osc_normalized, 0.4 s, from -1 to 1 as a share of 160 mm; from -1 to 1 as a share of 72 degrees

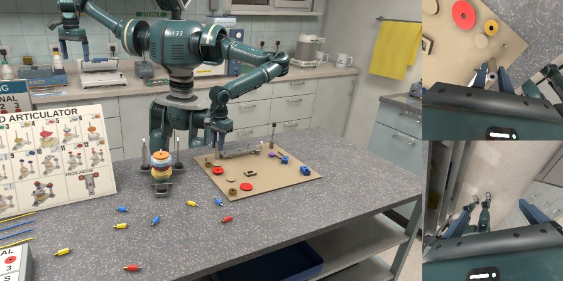R 375 -300 341, 0 0 -100, 0 -100 0, 110. L 373 374 65, -1 0 -100, -32 -95 0, 24. Base. Camera 1385 765 600, -84 -35 -43, -40 92 3

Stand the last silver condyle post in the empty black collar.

[0.000, 0.000, 0.000, 0.000, 0.000, 0.000, -1.00, 0.000, 0.000, 0.000, 0.000, 0.000, 0.000, 1.00, 0.000, 0.000, 0.000]
